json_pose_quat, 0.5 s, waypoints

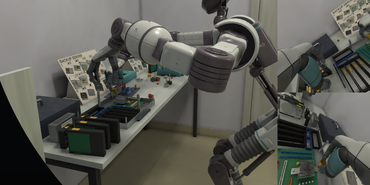R 718 147 883, 3 4 -100, 50 86 5, 9, tips 21 38 153, 23 78 155, 9 55 78. L 591 459 1015, 0 0 -100, -100 1 0, 63, tips 22 -17 153, 30 -99 154, 6 -100 154. Base. Camera -33 1528 1325, 38 -88 -29, -92 -39 -4
{"right": {"position": [0.718, 0.147, 0.883], "rotation": [0.007, 0.261, 0.965, 0.023], "gripper": 0.009, "thumb": [0.021, 0.038, 0.153], "index": [0.023, 0.078, 0.155], "middle": [0.009, 0.055, 0.078]}, "left": {"position": [0.591, 0.459, 1.015], "rotation": [0.002, -0.705, 0.710, -0.001], "gripper": 0.063, "thumb": [0.022, -0.017, 0.153], "index": [0.030, -0.099, 0.154], "middle": [0.006, -0.100, 0.154]}, "base": [0.000, 0.000, 0.000]}

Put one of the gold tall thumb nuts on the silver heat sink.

{"right": {"position": [0.718, 0.146, 0.872], "rotation": [0.008, 0.261, 0.965, 0.024], "gripper": 0.000, "thumb": [0.022, 0.047, 0.151], "index": [0.024, 0.069, 0.153], "middle": [0.009, 0.056, 0.078]}, "left": {"position": [0.591, 0.459, 1.016], "thumb": [0.021, -0.017, 0.153], "index": [0.031, -0.099, 0.154]}}
